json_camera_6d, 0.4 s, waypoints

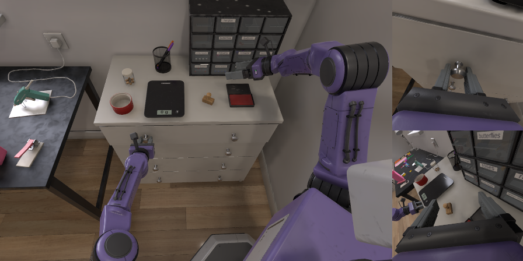R 154 -244 854, -80 -5 59, 51 -57 64, 94. L -226 44 950, -6 -42 91, 100 -2 5, 34. Camera 854, 3 -57 -82
{"right": {"position": [0.154, -0.244, 0.854], "rotation": [-0.307, -0.820, -0.483, 0.511, -0.570, 0.643], "gripper": 0.094}, "left": {"position": [-0.226, 0.044, 0.950], "rotation": [0.004, -0.909, -0.417, 0.998, -0.020, 0.053], "gripper": 0.034}}

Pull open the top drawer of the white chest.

{"right": {"position": [0.152, -0.241, 0.849], "rotation": [-0.312, -0.814, -0.489, 0.506, -0.578, 0.640], "gripper": 0.094}, "left": {"position": [-0.223, 0.114, 0.902], "rotation": [0.003, -0.910, -0.415, 0.999, -0.019, 0.048], "gripper": 0.024}}
